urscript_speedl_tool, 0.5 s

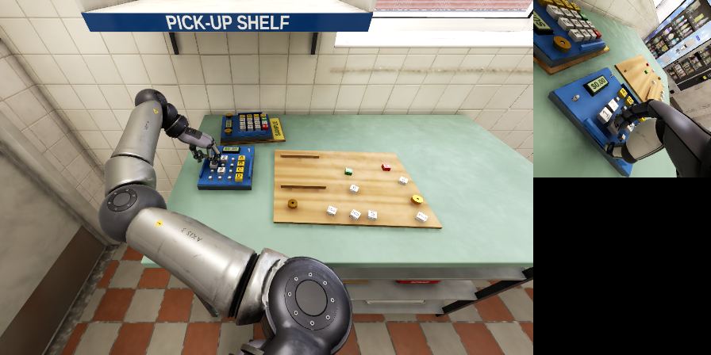R -182 404 487, -3 100 0, 100 3 -1, 30, tips 12 18 104, 20 61 105, 5 61 105, -9 34 55. Base. Head -67 45. Camera 458, 0 70 71, 100 0 0

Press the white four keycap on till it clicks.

speedl(in_tool([-0.002, 0.004, 0.033, 0.01, 0.01, 0.00]), a=5)
rq_move(159)
set_thumb([0.000, 0.000, 0.000])
set_index([0.000, 0.000, 0.000])
set_middle([0.000, 0.000, 0.000])
set_ring([0.000, 0.000, 0.000])
set_base([0.000, 0.000, 0.000])
set_head([0.00, 0.00])
